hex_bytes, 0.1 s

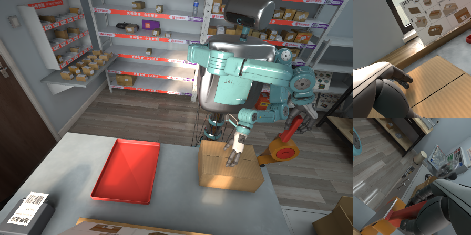R 497 435 467, -16 98 -6, 97 15 -17, 17, tips 16 32 124, 23 63 126, 4 64 125. L 295 657 481, -27 96 -1, 10 4 99, 85, tips 16 2 125, 21 -101 126, 5 -95 125. Base. Camera 797, 4 66 75, 100 -6 0

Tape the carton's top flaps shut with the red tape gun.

7F27937F47427F0812FAF800800800800800800800800800800800800800800800120800800800800800800800800800800800800
